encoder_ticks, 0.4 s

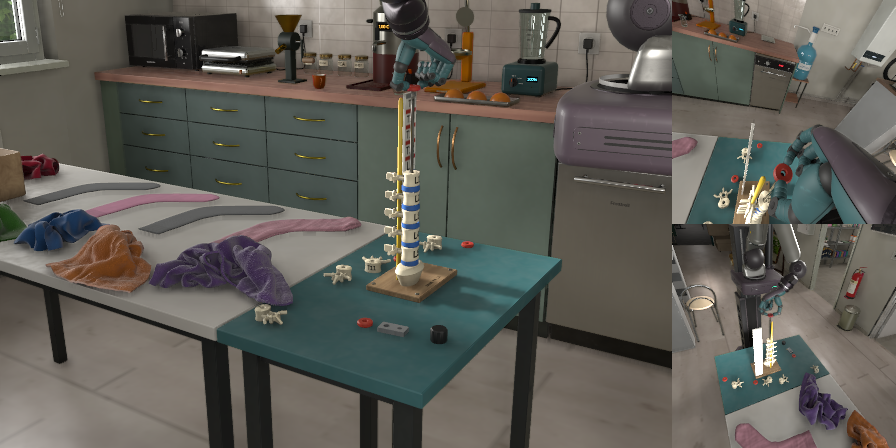R joints -4 24 6 118 130 -62 -12, 438 -83 364, 30 -16 -94, -46 -89 0, 12, tips 18 28 107, 18 64 108, 7 45 66, -10 42 59, -21 41 53. Torso joints 792. Base. Camera -64 1127 561, 45 -83 -32, -88 -47 -1
2007,2321,2118,3388,3523,1348,1907,12,18,28,107,18,64,108,7,45,66,-10,42,59,-21,41,53,792,0,0,2048

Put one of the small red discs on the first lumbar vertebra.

1999,2375,2110,3393,3493,1386,1961,8,18,30,105,19,59,106,7,45,65,-10,42,58,-21,41,53,792,0,0,2048
